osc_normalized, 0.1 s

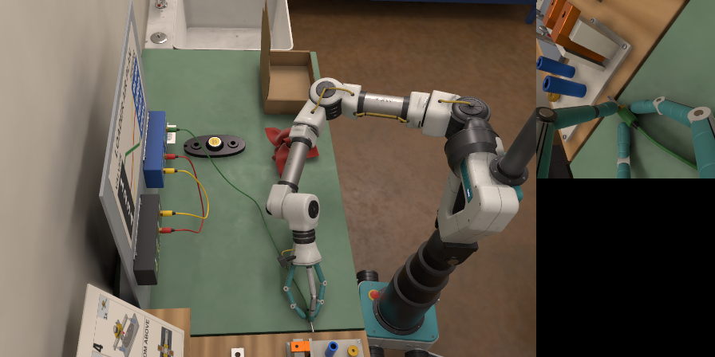R 412 249 13, -17 71 -68, 17 -66 -73, 20, tips 0 -17 200, 15 5 199, -15 5 198. Camera 591 760 1314, -3 -59 -81, -100 -6 7

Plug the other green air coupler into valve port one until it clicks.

[0.000, 0.000, 0.000, 0.000, 0.000, 0.000, 0.72, 0.000, 0.000, 0.000, 0.003, 0.008, 0.000, 0.000, 0.000, 0.000]
